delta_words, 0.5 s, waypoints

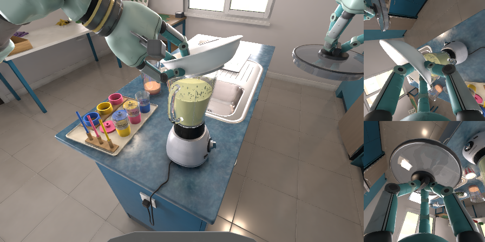R 342 142 398, 19 93 33, -86 0 50, 4, tips 0 -17 145, 3 5 145, -6 5 145. L -4 164 335, 64 67 36, -22 62 -75, 0, tips 0 6 146, 5 -7 145, -5 -7 146. Base. Head 0 43. Camera 643, 0 69 73, 100 0 0

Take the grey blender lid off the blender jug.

R right 35 near 10 tipaway 0 open 43t500536474i463476453m538477455 L right 84 up 10 away 7 tipnear 6 cw 1 tipright 8 open 55t500464469i462526453m539526451 B500500500
